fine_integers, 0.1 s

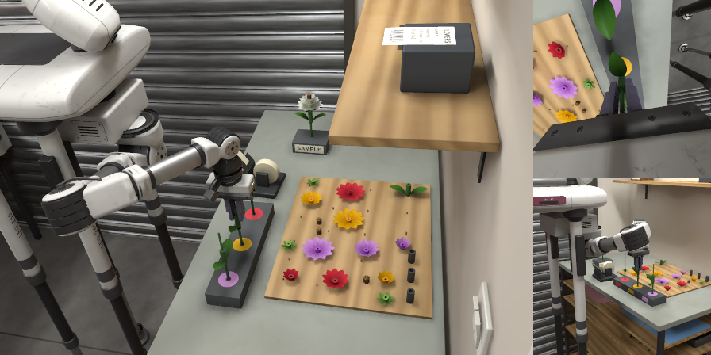R 501 -58 146, 0 1 -100, -100 -1 0, 14. Base. Camera 910 -976 997, -26 76 -60, 96 25 -10
50131,-5782,14629,-22337,22011,54,1371,0,0,0

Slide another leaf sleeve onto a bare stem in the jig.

50128,-5782,14029,-22321,22005,36,2871,-20,-9,0
